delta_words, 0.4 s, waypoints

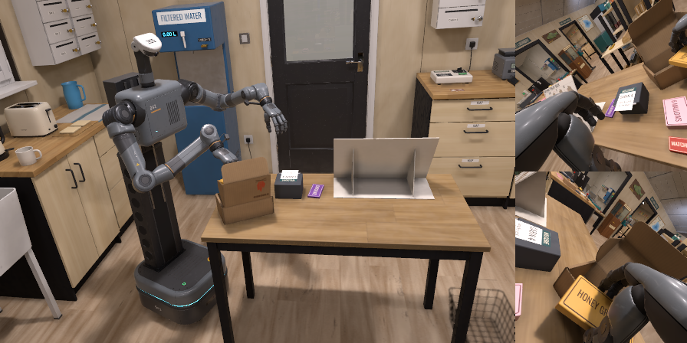R -171 797 1582, 11 99 -13, 64 -17 -75, 55, tips 16 10 124, 27 82 124, 6 82 124, -16 82 121. L 23 709 1875, 9 98 -15, -52 18 84, 69, tips 17 -4 123, 27 -90 124, 6 -90 125, -16 -90 121. Base. Camera 1725, -4 44 90, 100 8 0

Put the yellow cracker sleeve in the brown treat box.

R right 34 down 6 near 68 tipaway 3 cw 18 tipleft 1 close 15t501513499i499493499m500495499r500498500 L right 0t500500500i500500500m500500500r500500500 B500500500
